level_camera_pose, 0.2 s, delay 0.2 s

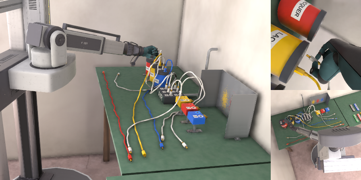R 195 563 1955, 94 24 -23, 24 -1 97, 0, tips 18 37 105, 19 57 104, 7 32 69, -8 28 63, -17 31 56. Base. Camera 1518, 2 38 93, 100 -5 0
R549641739594524477524499597000t500500500i500500500m500500500r500500500l500500500 B500500500

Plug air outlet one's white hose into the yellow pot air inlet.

R549643739t500508494i501494497r500500499l500500501
